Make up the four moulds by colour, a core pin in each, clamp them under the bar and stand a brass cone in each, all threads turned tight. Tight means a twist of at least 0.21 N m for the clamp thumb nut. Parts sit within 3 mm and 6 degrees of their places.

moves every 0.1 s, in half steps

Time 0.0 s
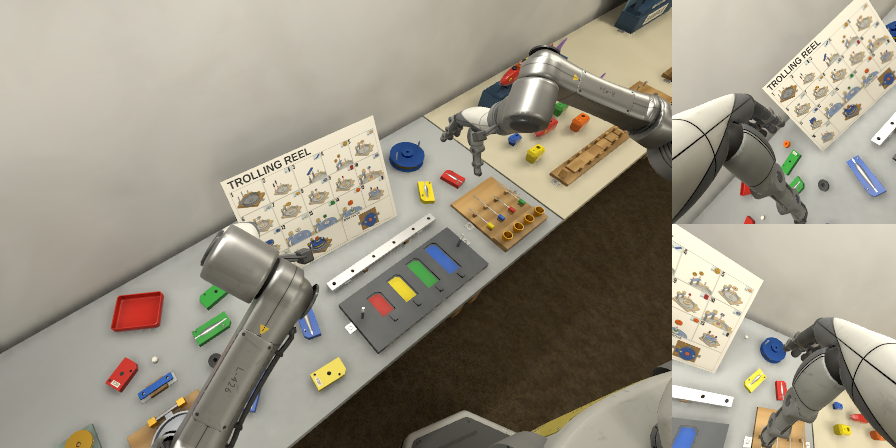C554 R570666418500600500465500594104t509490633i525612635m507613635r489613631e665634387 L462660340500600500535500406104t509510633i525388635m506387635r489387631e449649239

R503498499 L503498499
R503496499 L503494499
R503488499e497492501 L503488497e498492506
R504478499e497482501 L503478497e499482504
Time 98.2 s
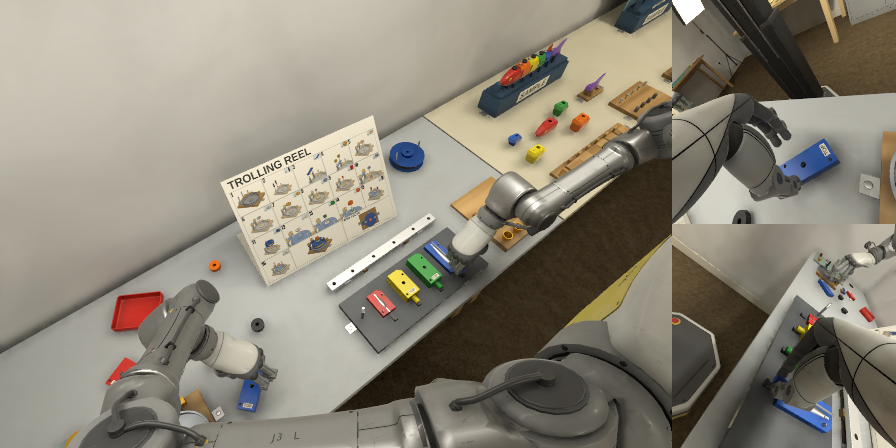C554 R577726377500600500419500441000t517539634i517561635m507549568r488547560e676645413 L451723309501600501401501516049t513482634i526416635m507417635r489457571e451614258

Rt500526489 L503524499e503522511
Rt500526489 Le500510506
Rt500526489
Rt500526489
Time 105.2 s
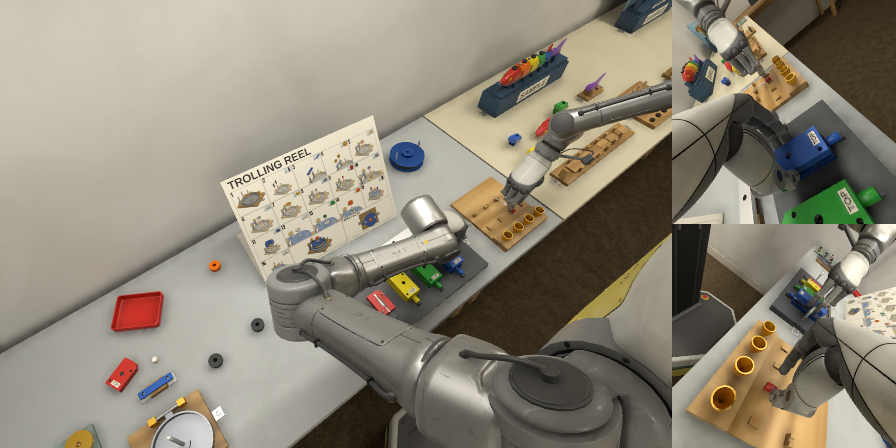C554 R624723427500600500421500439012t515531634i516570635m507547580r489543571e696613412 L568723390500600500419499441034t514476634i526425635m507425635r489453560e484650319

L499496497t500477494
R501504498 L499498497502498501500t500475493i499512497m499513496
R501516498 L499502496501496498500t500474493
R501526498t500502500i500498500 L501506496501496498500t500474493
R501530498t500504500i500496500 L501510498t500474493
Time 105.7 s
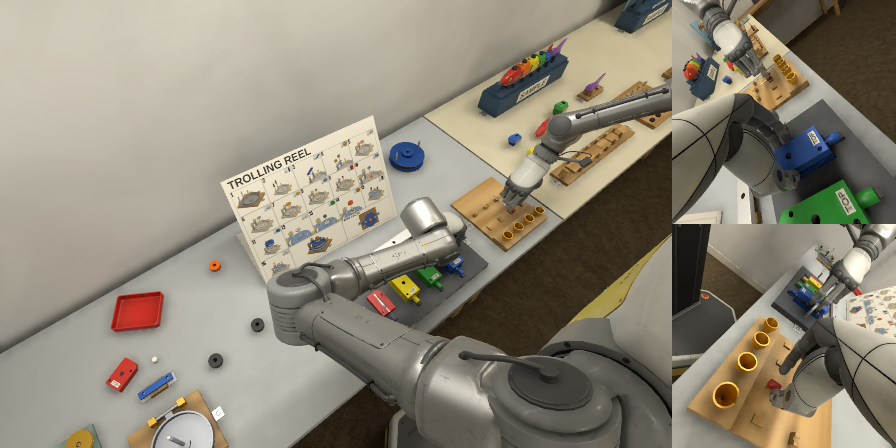C554 R624727427500600500421500439011t515531634i516570635m507547580r489543571e695615413 L568724390500600500421500439034t514475634i526425635m507425636r489453560e485652318

R499526497i500496500 L501510498t500474493
Rt500503500i500495500 L499508497t500474492
Rt501503500i501495500 Lt500474492
Ri501495500 L499500496t500474492
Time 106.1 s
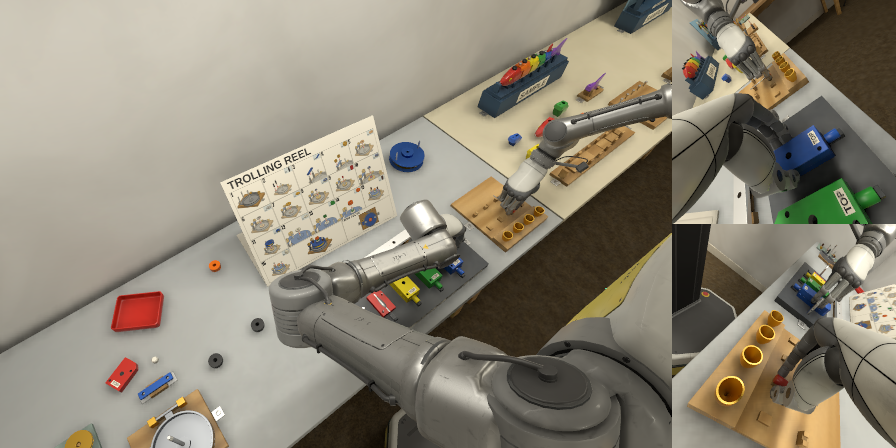C554 R624730427500600500421500439004t516535634i517564635m507547580r489543571e694618413 L568726390500600500421500439034t514475634i526425635m507425636r489453560e485653317

Rt501503500i501495500 Lt500474492
Rt500502500i500497499 Lt500474493
Rt501512496i502488495m500500498r500500498 Lt500474493
Rt502522492i504479491m500500496r500500497 Lt500474492
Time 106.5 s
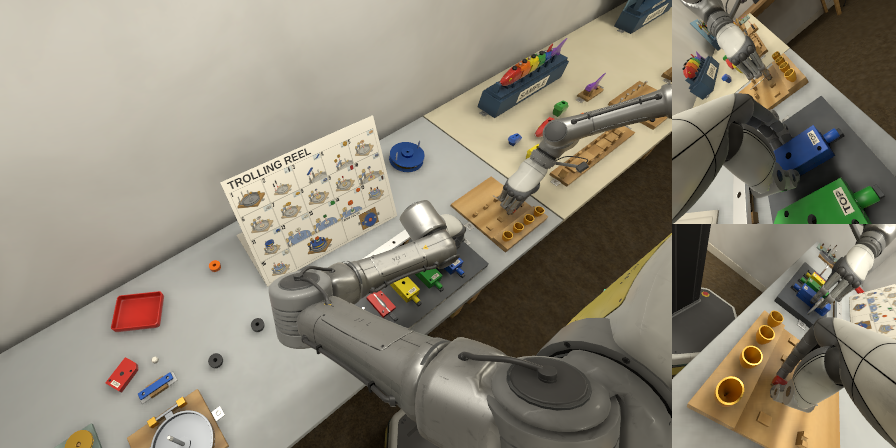C554 R624730427500600500421500439002t516536634i517561635m507547580r489543571e694618413 L568726390500600500421500439034t514475634i526425635m507425636r489453560e485653317

Rt503526489i505476489r500500497 Lt500474492
Rt503524490m500500497r500500497 Lt500485497i499507499m500508498
R499498496t502525490i502476489m500500497r500500497 Lt500499500i500501500m500501500
Rt503525490m500500497r500500497 Lt500501500i500499500m500499500
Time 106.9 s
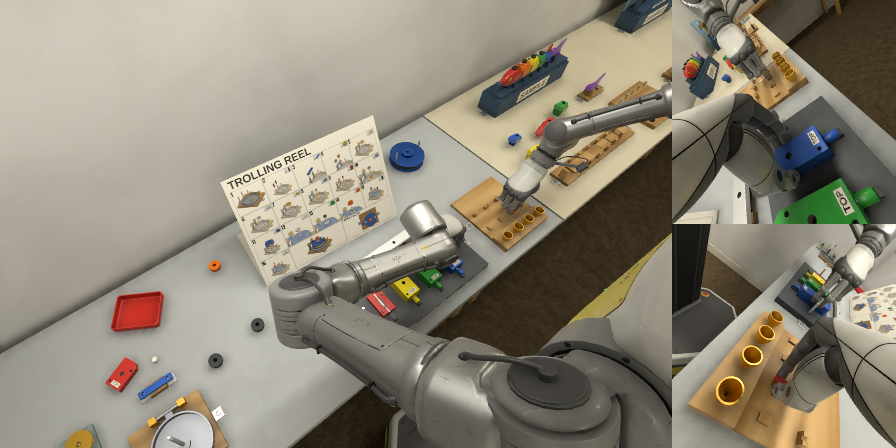C554 R624730427500600500421500439000t517538634i517561635m507547575r489544566e694618413 L568726390500600500421500439036t514476634i526424636m507424636r489453560e485653317

Rt503525490m500500497r500501497
Rt502525490m500500497r500501497 Lt500500499i500499500m500499500
Rt503525490m500500497r500501497 L501498498t500501500i500499500
Rt503525490m500500497 L501490498t499504500i500495500m500496500
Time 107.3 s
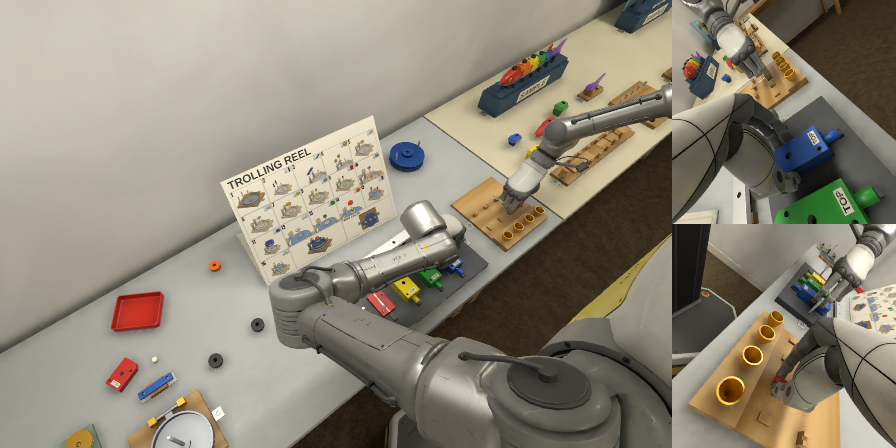C554 R624730427500600500421500439000t517538634i518561635m507548571r489545562e694618413 L568726390500600500421500439039t514478634i526423636m507423636r489453560e485653317

Rt503525490m500500497r500501498 L499474497m500495499r500502505
Rt503525490m500501497 L499452497t500502500i499497500m500497499r500503507
Rt503525490r500502499 L499428497t500499500r500503507
Rt503525490 L501422498r500501506
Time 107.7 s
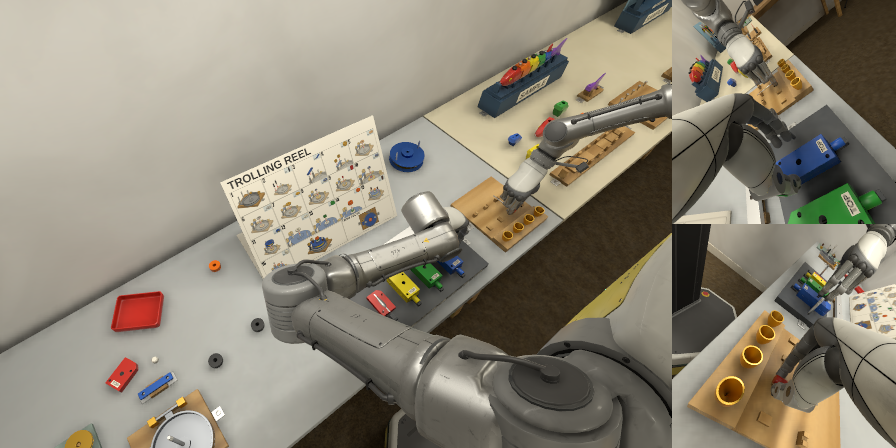C554 R624730427500600500421500439000t517538634i518561635m507549568r489546560e694618413 L568717390500600500421501439046t513481634i526418636m507419635r489456567e482648318

Rt503525490 L501440496
Rt503525490 L499462496
Rt503525490 L499482497r500500501
Rt503525490
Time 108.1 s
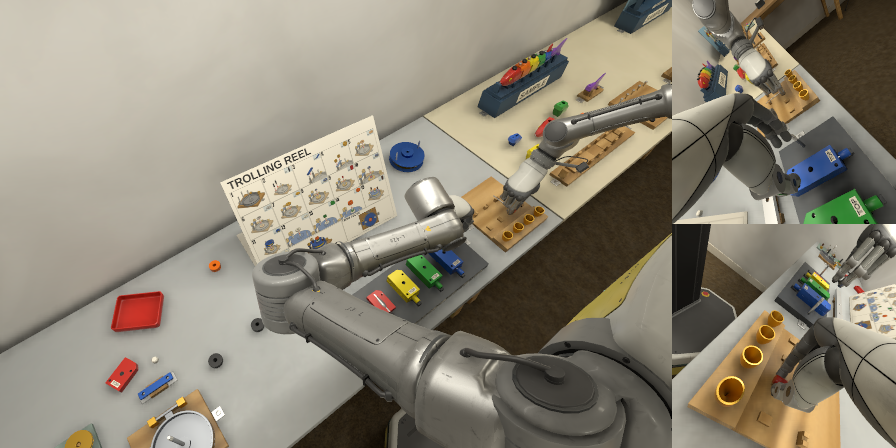C554 R624730427500600500421500439000t517538634i518561635m507549568r489547560e694618413 L568708390500600500421500439045t514480634i526418636m507419635r489456571e480643320

Rt503525490 Lr500500501
Rt503525490
Rt503525490
Rt503525490
Rt503525490 L501500496
Rt503525490
Rt503525490 L501498496
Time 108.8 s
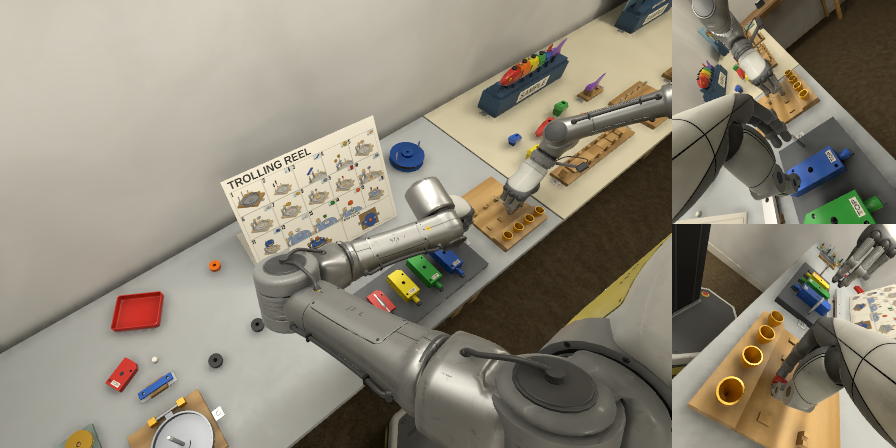C554 R624730427500600500421500439000t517538634i518561635m507549568r489547560e694618413 L568708390500600500421500439045t514480634i526418636m507419635r489456571e480644320

Rt503525490
Rt503525490
Rt503525490 Le499490508
Rt503525490 Le497474516
Rt503525490 Le495460522
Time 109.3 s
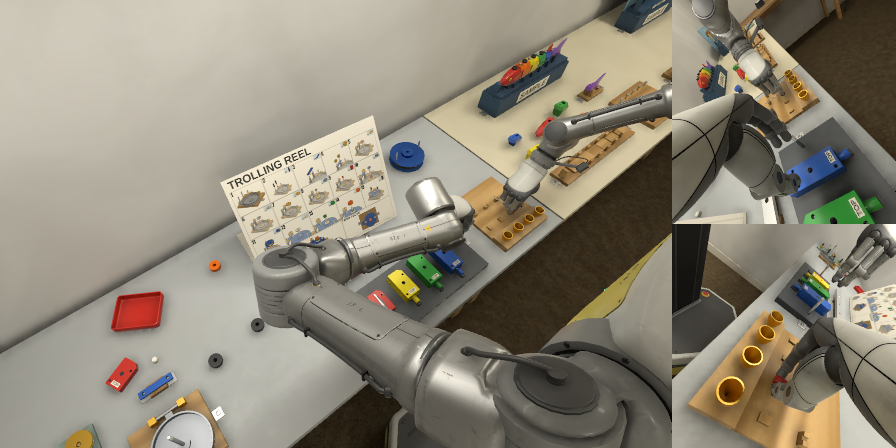C554 R624730427500600500421500439000t517538634i518561635m507549568r489547560e694618413 L568708390500600500421500439045t514480634i526418636m507419635r489456571e480641321

Rt503525490 Le497460522
Rt503525490
Rt503525490
Rt503525490
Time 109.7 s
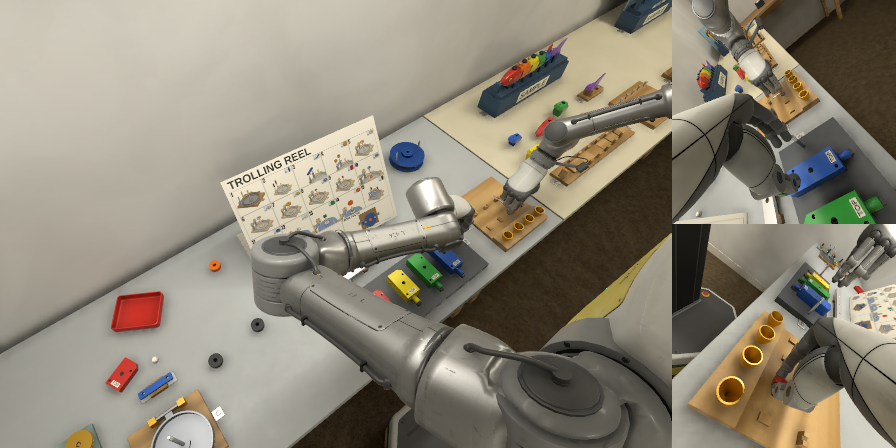C554 R624730427500600500421500439000t517538634i518561635m507549568r489547560e694618413 L568708390500600500421500439045t514480634i526418636m507419635r489456571e479636323

Rt504525490
Rt504525490
R501496498t504525490 L497498497t500502500i500499500m500498500
R501482498t504525490 L484498491500496500500i500498500
R499462497t504525490 L468500483500490500500
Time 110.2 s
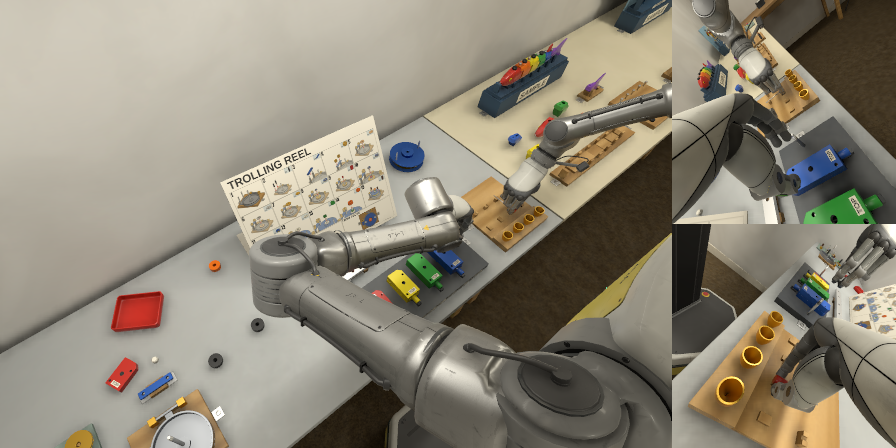C554 R624729427500600500421500439000t517538634i518561635m507549568r489547560e695617413 L567708389500600500421500438047t513481634i526418636m507417635r489456571e478636322

R490436491t504525490e511456499 L436500471500480500500
R481416481t504525490e511444499 L408500460500472500500
R458424459t504525490e501458503 L391500453500468500500
R435444439498502499500e491480508 L386502451500466500500
